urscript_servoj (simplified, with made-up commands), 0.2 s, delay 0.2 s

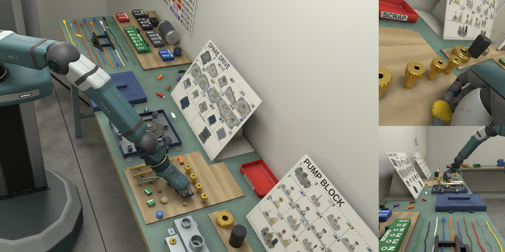R joints -43 69 62 9 19, 591 532 -4, -8 19 -98, 88 47 2, 16, tips 17 25 106, 17 68 107, 6 44 73. Torso joints 677. Base. Camera 1366 91 1109, -65 36 -67, 39 91 12
servoj([-0.7533, 1.2081, 1.0831, 0.1522, 0.3291])
rq_move(213)
set_thumb([0.017, 0.025, 0.106])
set_index([0.017, 0.068, 0.107])
set_middle([0.006, 0.044, 0.073])
set_torso([0.677])
set_base([0.000, 0.000, 0.0000])

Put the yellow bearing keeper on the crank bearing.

servoj([-0.7527, 1.2093, 1.0829, 0.1504, 0.3286])
rq_move(255)
set_thumb([0.017, 0.030, 0.105])
set_index([0.019, 0.061, 0.106])
set_middle([0.006, 0.044, 0.069])
set_base([0.000, 0.000, 0.0001])
